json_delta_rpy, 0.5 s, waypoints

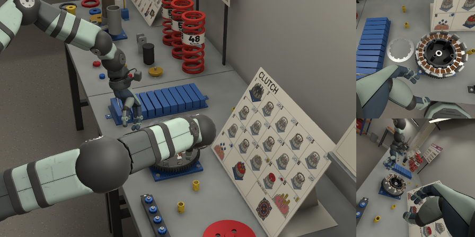R 586 -28 253, -4 25 -97, 50 84 19, 30, tips 13 18 104, 20 60 105, 5 61 105, -8 34 56. L 521 301 119, -28 -64 -72, -61 -46 65, 45, tips 12 -10 105, 20 -68 105, 5 -68 106, -9 -34 55. Base. Camera 224 -991 1054, 27 78 -57, 94 -33 -1

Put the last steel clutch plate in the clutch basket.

{"right": {"position": {"x": -0.3, "y": 0.2, "z": -0.1}, "rotation": {"roll": 0.0, "pitch": 0.0, "yaw": -0.1}, "thumb": {"thumb_x": 0.1, "thumb_y": 0.3, "thumb_z": -0.1}, "index": {"index_x": 0.0, "index_y": 0.1, "index_z": 0.0}, "middle": {"middle_x": 0.0, "middle_y": 0.0, "middle_z": -0.2}, "ring": {"ring_x": 0.0, "ring_y": 0.8, "ring_z": -0.4}}, "left": {"position": {"x": 35.8, "y": 35.2, "z": -15.8}, "rotation": {"roll": 13.1, "pitch": -10.1, "yaw": -15.9}, "grip": 0.55, "thumb": {"thumb_x": 0.3, "thumb_y": -0.1, "thumb_z": 0.2}, "index": {"index_x": 0.2, "index_y": 0.0, "index_z": -0.3}, "middle": {"middle_x": 0.5, "middle_y": 0.0, "middle_z": 0.0}, "ring": {"ring_x": 0.0, "ring_y": 0.0, "ring_z": 0.1}}, "base": {"forward": 0.2, "left": 0.1, "turn_left": 0.0}}
